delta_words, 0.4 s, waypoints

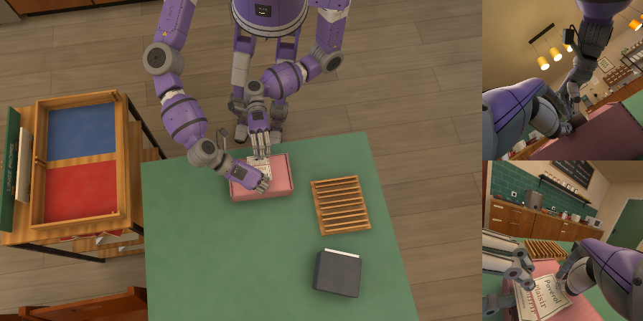R 42 1079 323, 45 89 4, 74 -35 -57, 2, tips 14 39 124, 21 56 126, 4 56 125, -13 56 122. L 28 1071 402, 10 50 -86, -6 87 49, 15, tips 16 -32 125, 21 -62 125, 4 -62 125, -13 -63 122. Base. Camera 2005, -2 94 34, 100 2 0

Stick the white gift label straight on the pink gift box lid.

R left 1 down 5 away 2 tipaway 0 open 12t500488502m500500500r500501500 L down 2 near 8 tipaway 6 tipleft 1 open 1t500499500i500501500m500501500r500500500 B500500500
